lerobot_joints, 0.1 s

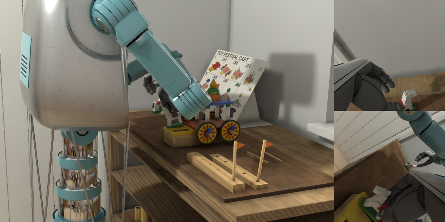R joints 44 17 -73 116 30 -71 -14, 354 58 876, 36 -6 -93, 0 100 -7, 11, tips 15 33 124, 21 59 125, 5 60 125. L joints 23 10 11 94 -35 -101 99, 461 482 866, 31 16 -94, 44 -90 0, 32, tips 15 -23 125, 21 -70 126, 4 -70 125. Torso joints 336. Base. Camera -366 -1599 1307, 38 90 -23, 92 -38 2
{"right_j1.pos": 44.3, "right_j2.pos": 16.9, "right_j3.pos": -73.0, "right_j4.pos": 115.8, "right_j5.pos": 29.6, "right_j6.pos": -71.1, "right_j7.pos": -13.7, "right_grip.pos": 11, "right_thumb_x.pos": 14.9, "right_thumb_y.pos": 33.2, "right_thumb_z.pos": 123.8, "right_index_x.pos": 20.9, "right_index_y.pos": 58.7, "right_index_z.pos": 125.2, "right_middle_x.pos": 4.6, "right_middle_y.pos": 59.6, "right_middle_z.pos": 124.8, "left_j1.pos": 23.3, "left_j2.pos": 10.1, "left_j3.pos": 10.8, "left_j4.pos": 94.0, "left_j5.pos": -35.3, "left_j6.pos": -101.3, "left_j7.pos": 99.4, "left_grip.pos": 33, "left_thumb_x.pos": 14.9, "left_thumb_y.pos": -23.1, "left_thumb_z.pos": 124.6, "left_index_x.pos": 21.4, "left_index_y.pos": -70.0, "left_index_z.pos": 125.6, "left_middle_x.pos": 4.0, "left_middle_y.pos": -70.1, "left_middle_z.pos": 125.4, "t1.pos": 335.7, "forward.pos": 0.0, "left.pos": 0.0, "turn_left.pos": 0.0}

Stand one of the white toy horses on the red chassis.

{"right_j1.pos": 43.1, "right_j2.pos": 20.4, "right_j3.pos": -70.8, "right_j4.pos": 115.3, "right_j5.pos": 34.8, "right_j6.pos": -64.2, "right_j7.pos": -16.1, "right_grip.pos": 0, "right_thumb_x.pos": 16.3, "right_thumb_y.pos": 48.7, "right_thumb_z.pos": 118.6, "right_index_x.pos": 20.3, "right_index_y.pos": 48.6, "right_index_z.pos": 121.7, "right_middle_x.pos": 4.7, "right_middle_y.pos": 53.7, "right_middle_z.pos": 122.1, "left_j1.pos": 23.4, "left_j2.pos": 10.1, "left_j3.pos": 10.8, "left_j4.pos": 93.9, "left_j5.pos": -35.2, "left_j6.pos": -101.2, "left_j7.pos": 99.4, "left_grip.pos": 33, "left_thumb_x.pos": 15.0, "left_thumb_y.pos": -23.0, "left_thumb_z.pos": 124.6, "left_index_x.pos": 21.4, "left_index_y.pos": -70.1, "left_index_z.pos": 125.6, "left_middle_x.pos": 4.1, "left_middle_y.pos": -70.2, "left_middle_z.pos": 125.4, "t1.pos": 335.7, "forward.pos": -0.2, "left.pos": -0.2, "turn_left.pos": 0.0}
